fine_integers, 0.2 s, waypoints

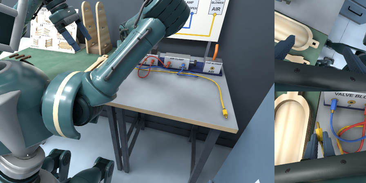R 505 -238 942, 50 15 -85, 28 -96 -1, 13. L 306 -109 1089, 5 -44 -90, -99 -12 0, 110. Base. Camera -222 -443 1288, 78 18 -60, 21 -98 -1
50463,-23832,94209,-29167,-4163,-8179,1259,30615,-10889,108920,20964,-18479,4872,11000,0,0,0

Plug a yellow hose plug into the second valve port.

53166,-24670,94094,-30095,62,-8433,0,30612,-10894,108949,20966,-18470,4893,11000,0,0,0
